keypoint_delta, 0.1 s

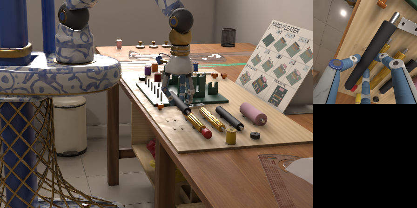R 78 461 1569, 0 100 1, 97 0 24, 35, tips 0 -18 149, 22 17 150, -24 18 151. Base. Camera 1338, 1 29 96, 100 -2 0

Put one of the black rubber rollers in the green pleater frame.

R508472546515501508485500501t500516493i493489497m507492499 B500500500
